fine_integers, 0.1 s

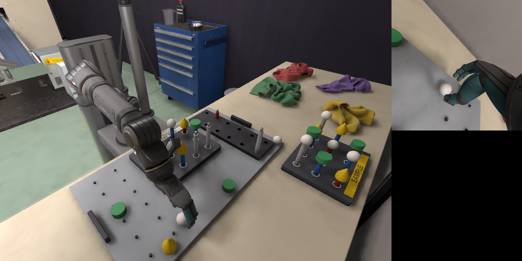R 584 -139 59, 0 0 -100, 100 -8 0, 45, tips 12 10 104, 20 68 105, 5 68 105. Base. Camera 799 -297 514, -57 55 -61, 70 71 -1
58395,-13875,5853,-23083,-21278,-24,4504,1226,1017,10409,2013,6767,10522,504,6796,10549,0,0,0

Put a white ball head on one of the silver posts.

58391,-13884,5748,-23096,-21285,-35,4517,1230,1004,10409,2011,6783,10523,501,6802,10545,1,-1,0
